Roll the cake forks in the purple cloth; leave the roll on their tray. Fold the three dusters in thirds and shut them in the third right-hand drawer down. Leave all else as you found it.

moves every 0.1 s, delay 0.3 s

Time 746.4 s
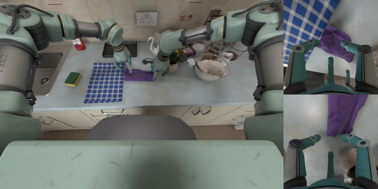C560 R527623358493599510546494589062t500461646i534520646m466520647e585532321 L478620368514599506545488589061t500538647i534481646m466481647e420535321 E500560

hold
hold
hold
hold
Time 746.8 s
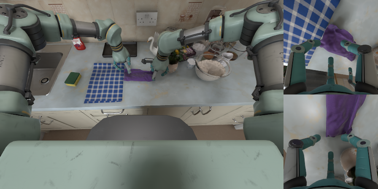C560 R526623358494599510547494588062t500461646i534520646m466520647e585531321 L478619368514599505546489588061t500538647i534481646m466481647e420535320 E500560

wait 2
R500501501500501500500t500498500i502501500m498501500
R499504502499501499500
R497509505498502498500
R496511506497502497500 L500499499
R496513508497502497500
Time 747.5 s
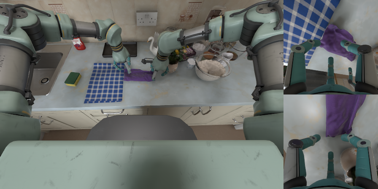C560 R526624359494599510547494588065t500459646i535520646m465520647e584532322 L478619368514599505545489588061t500538647i534481646m466481647e420535321 E500560

R496514507497502497500
R497515505498502497500
R498515503
R499513501
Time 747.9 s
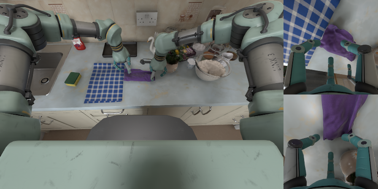C560 R525629361498600506549496587066t500459646i535520646m464521647e579536323 L478620368514599505545489588061t500538647i534481646m466481647e420535320 E500560

R500509500
R500505499
hold
hold
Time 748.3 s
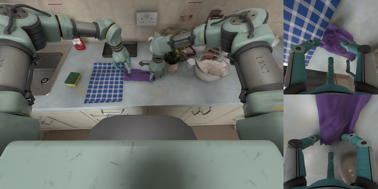C560 R524634362500600505550496587066t500459646i536520646m464521647e576540324 L478620368514599505545489588061t500538647i534481646m466481647e420535320 E500560

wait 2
R501499498
R501500498
R501501498
R500502498
R500502499
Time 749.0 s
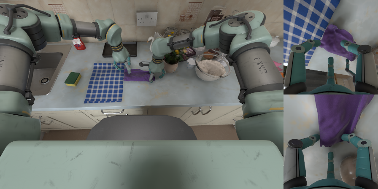C560 R524635362499600505550496587066t500459646i536520646m464521647e576540324 L478620368514599505545489588061t500538647i534481646m466481647e420535320 E500560

R500503498
hold
R501502498
R501499499t500499501
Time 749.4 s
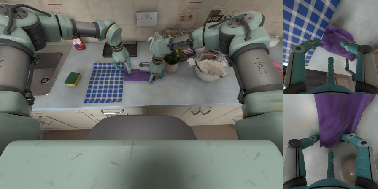C560 R524636362499600505550496587066t500459646i536520646m464521647e576541325 L478619368514599505545489588061t500538647i534481646m466481647e420535321 E500560

hold
Rt500498501
hold
R500499498
hold
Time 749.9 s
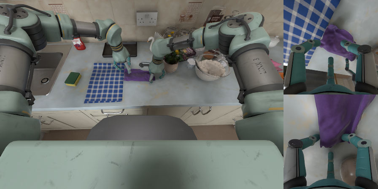C560 R525635362499600505550496586066t500459647i536520646m464521647e576541325 L478620368514599505545489588061t500538647i534481646m466481647e420535321 E500560

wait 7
Rt500498500
hold
hold
hold
Rt500499500
hold
hold
R500499499499500500500
R500500499498500499500
R500500499497500499500
R500500498497500499500
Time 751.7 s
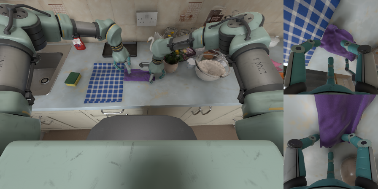C560 R524635362499600505550496587067t500458647i536520646m464521647e576541325 L478620368514599505545489588061t500538647i534481646m466481647e420535320 E500560

Rt500501500
R500499498
hold
hold
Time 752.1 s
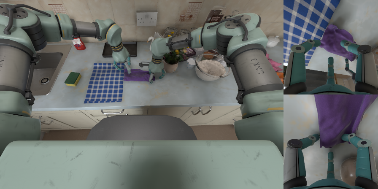C560 R524636362500600501550499587067t500458647i536520646m465521647e575542325 L478620368514599505545489588061t500538647i534481646m466481647e420535320 E500560

Rt500505500i496498500m504497500
R500500499
Rt500505500i496498500m505497500
Rt500505500i496498500m505497500
Rt500505500i496498500m505497500
R501501499t500505500i496498500m505497500
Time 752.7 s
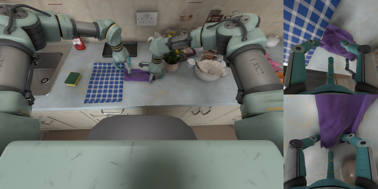C560 R524636362501600501550499587060t500462647i533519646m467519647e574542325 L478619368514599505545489588061t500538647i534481646m466481647e420535321 E500560

Rt500505500i496498500m505497500
R501500499t500505500i496498500m505497500
Rt500505500i496497500m505497500
Rt500505500i496497500m505497500
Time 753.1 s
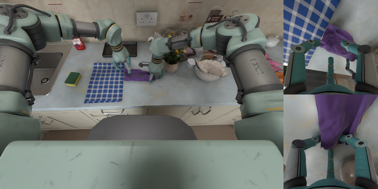C560 R524636362500600501550499587048t500467647i528516646m473516647e574542325 L478619368514599505545489588061t500538647i534481646m466481647e420535321 E500560

Rt500505500i496497500m505497500
R501501499t500506500i496498500m505497500
Rt500506500i496498500m505497500
R501500499t500506500i496498500m505497500
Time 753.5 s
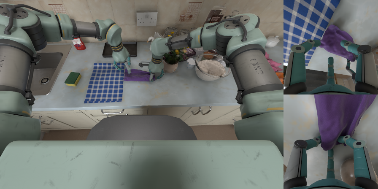C560 R524636362500600501550499587038t500471647i524514646m478513647e574542325 L478620368514599505545489588061t500538647i534481646m466481647e420535321 E500560

Rt500506500i496498500m505497500
Rt500506500i496498500m505497500
Rt500506500i496498500m505497500
Rt500506500i496497500m505497500
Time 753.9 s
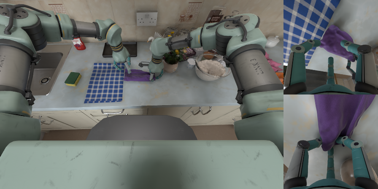C560 R524636362500600501550499587025t500478647i519511647m484509647e574542325 L478619368514599505545489588061t500538647i534481646m466481647e420535321 E500560

Rt500506499i496497500m505497499
Rt500506499i496497500m506497499
Rt500506500i495497500m505497500
Rt500505500i495498500m504498500
